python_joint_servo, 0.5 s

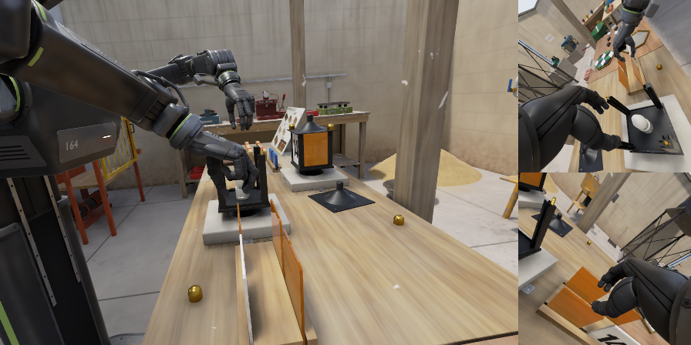R joints 109 50 -119 136 40 -66 93, 460 -130 185, 13 2 -99, 98 15 13, 23, tips 13 21 105, 20 56 106, 5 58 105, -8 34 56, -18 32 50. L joints 121 60 -114 124 99 -48 8, 447 140 272, 1 0 -100, -59 81 0, 48, tips 13 -9 105, 20 -69 105, 5 -69 105, -8 -34 55, -18 -33 50. Torso joints 695. Base. Camera 529 -568 339, -5 96 -28, 100 3 -8
right.servo_j([1.900, 0.881, -2.079, 2.375, 0.699, -1.149, 1.616])
right.gripper.move(0.023)
right.move_thumb(0.013, 0.021, 0.105)
right.move_index(0.020, 0.056, 0.106)
right.move_middle(0.005, 0.058, 0.105)
right.move_ring(-0.008, 0.034, 0.056)
right.move_little(-0.018, 0.032, 0.050)
left.servo_j([2.120, 1.053, -1.985, 2.165, 1.736, -0.840, 0.142])
left.gripper.move(0.048)
left.move_thumb(0.013, -0.009, 0.105)
left.move_index(0.020, -0.069, 0.105)
left.move_middle(0.005, -0.069, 0.105)
left.move_ring(-0.008, -0.034, 0.055)
left.move_little(-0.018, -0.033, 0.050)
torso.move(0.695)
base.move(0.000, 0.000, 0.000)

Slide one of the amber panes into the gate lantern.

right.servo_j([1.831, 0.866, -2.110, 2.358, 0.594, -1.145, 1.664])
right.gripper.move(0.019)
right.move_thumb(0.012, 0.023, 0.105)
right.move_index(0.020, 0.056, 0.105)
right.move_middle(0.005, 0.056, 0.106)
right.move_little(-0.018, 0.033, 0.049)
left.servo_j([2.230, 1.313, -1.992, 2.139, 1.649, -1.047, 0.288])
left.move_index(0.020, -0.070, 0.105)
left.move_little(-0.017, -0.033, 0.050)
torso.move(0.694)
